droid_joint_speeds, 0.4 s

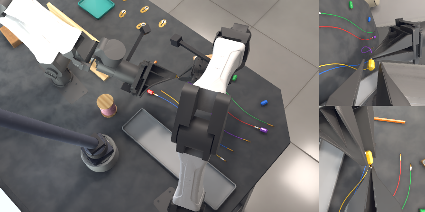R joints 30 20 91 72 59 86, 298 -19 123, -30 43 -85, 84 55 -2, 2. L joints 61 -21 158 -22 94 -112, 281 6 129, 49 -76 -41, -14 -54 83, 26. Camera -44 -473 1073, 22 40 -89, 77 -64 -9

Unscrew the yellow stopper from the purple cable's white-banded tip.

[0.00, 0.00, 0.00, 0.00, 0.00, 0.00, 1.00, 0.00, 0.01, 0.00, 0.00, 0.01, 0.01, 0.87]
